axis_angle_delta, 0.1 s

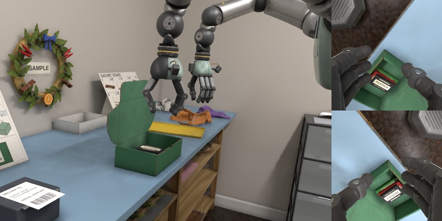R 518 -175 237, -1 1 -100, -83 55 1, 40, tips 0 -29 145, 23 30 146, 0 29 147, -23 30 147. L 513 177 240, -1 1 -100, 83 56 0, 43, tips 0 30 145, 23 -30 146, 0 -30 146, -23 -30 147. Base. Camera 179 953 391, 38 -91 -18, -91 -40 8

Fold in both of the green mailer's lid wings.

right position: -0.1 0.0 0.1; rotation: -0.80 -0.15 0.58 0.4; gripper: 3.9; thumb: 0.0 -0.1 0.0; index: 0.0 -0.1 0.0; middle: 0.0 -0.1 0.0; ring: 0.0 -0.1 0.0
left position: 0.0 0.0 0.0; rotation: 0.54 -0.84 0.00 0.2; gripper: 3.5; thumb: 0.0 -0.8 -0.2; index: 0.0 0.4 -0.1; middle: 0.0 0.4 -0.1; ring: 0.0 0.5 -0.1
base: 0.0 0.0 0.0
